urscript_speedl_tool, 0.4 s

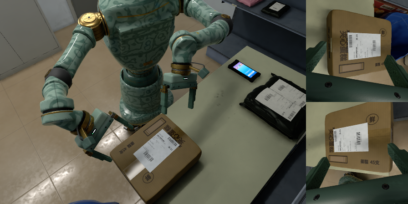R -135 576 267, 59 81 -4, -56 38 -74, 110. L 62 573 391, -7 80 -60, -82 -39 -42, 110. Camera 1569, -4 81 59, 100 4 0

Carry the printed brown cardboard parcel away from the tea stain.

speedl(in_tool([-0.041, 0.034, 0.070, 0.00, 0.00, 0.00]), a=5) # right
rq_move(0) # right
speedl(in_tool([-0.040, -0.034, 0.069, 0.01, -0.01, 0.00]), a=5) # left
rq_move(0) # left
